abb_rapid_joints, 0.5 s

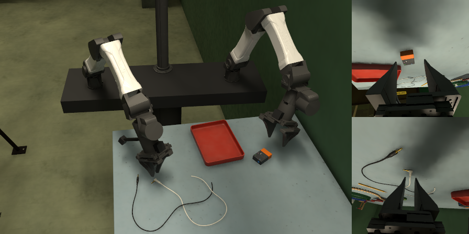R joints 25 45 76 27 84 -19, 545 -66 39, 42 31 -85, -70 70 -9, 21. L joints -17 25 99 44 64 -73, 458 382 69, 30 -37 -88, 85 53 7, 62. Camera 1284 -59 944, -74 7 -67, 9 100 0
T_ROB_R: MoveAbsJ [25.4,45.1,76.4,27.2,84.1,-19.4], vmax, fine, tool0;
T_ROB_R: g_MoveTo 21.0;
T_ROB_L: MoveAbsJ [-17.0,24.8,99.3,44.2,63.7,-73.3], vmax, fine, tool0;
T_ROB_L: g_MoveTo 62.0;

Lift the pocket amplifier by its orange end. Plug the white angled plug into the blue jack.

T_ROB_R: MoveAbsJ [25.4,45.6,75.7,27.2,84.0,-19.5], vmax, fine, tool0;
T_ROB_L: MoveAbsJ [-16.8,25.1,99.7,43.5,63.7,-72.6], vmax, fine, tool0;
